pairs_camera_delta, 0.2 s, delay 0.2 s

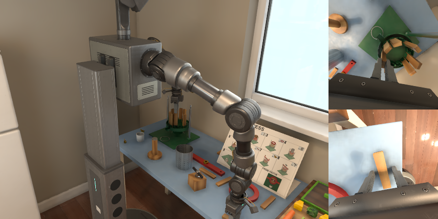R 309 491 1124, -1 92 39, -69 28 -67, 49. L 81 9 1724, 0 92 40, 33 -37 87, 11. Base. Camera 1667, 1 -92 -40

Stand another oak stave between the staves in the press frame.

R: position x=+0 y=+0 z=+0 rotation rx=+0.0 ry=-0.4 rz=-0.2 grip=-40 | L: position x=+0 y=+26 z=+10 rotation rx=+0.1 ry=+0.1 rz=-0.2 grip=-11
